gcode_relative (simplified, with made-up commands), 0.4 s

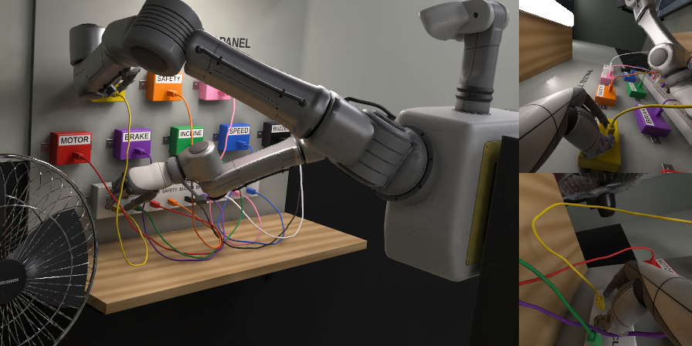R 804 245 107, 70 16 -70, -2 98 20, 24, tips 14 23 134, 16 78 136, 7 48 77, -11 44 71. L 805 280 384, 72 -22 -66, -3 94 -34, 5, tips 16 -35 133, 19 -64 135, 7 -48 67, -11 -47 60. Base. Camera -647 1216 588, 70 -69 -21, -68 -72 10

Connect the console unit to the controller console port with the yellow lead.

T1 G91 G1 X-44.2 Y-8.8 Z33.2 A0.0 B0.0 C0.0 S21.1
T1 M100 (thumb) 1.2 4.1 0.1
T1 M100 (index) -0.1 -1.0 0.4
T1 M100 (middle) 0.0 -0.3 1.3
T2 G91 G1 X-33.0 Y5.3 Z19.2 A0.0 B0.0 C0.0 S20.9
T2 M100 (thumb) -1.9 8.4 0.7
T2 M100 (index) -2.0 -11.1 1.0
T2 M100 (middle) 0.0 0.7 9.5
T2 M100 (ring) 0.0 2.3 8.6
M100 (base) -0.4 -0.1 0.0
